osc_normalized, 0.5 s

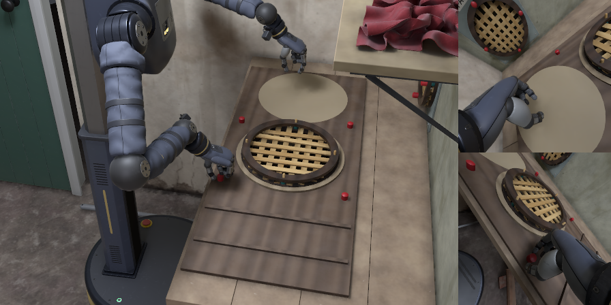R 288 -123 29, 0 0 -100, 93 37 0, 14, tips 15 26 124, 15 68 125, 6 43 74, -10 40 66, -21 39 59. L 468 362 124, 0 0 -100, -100 5 0, 17, tips 15 -24 124, 15 -70 126, 6 -43 74, -10 -41 66, -22 -39 59. Base. Camera 541 -1525 1285, -12 76 -63, 99 15 -1

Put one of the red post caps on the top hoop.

[0.000, 0.000, 0.000, 0.000, 0.000, 0.000, 0.87, -0.006, 0.037, 0.000, 0.002, -0.036, 0.001, 0.000, 0.000, 0.000, 0.000, 0.000, 0.000, 0.000, 0.000, 0.000, 0.000, 0.000, 0.000, 0.000, 0.000, 0.000, 0.64, 0.000, 0.000, 0.000, 0.000, 0.000, 0.000, 0.000, 0.000, 0.000, 0.000, 0.000, 0.000, 0.000, 0.000, 0.000, 0.000, 0.000, 0.000]
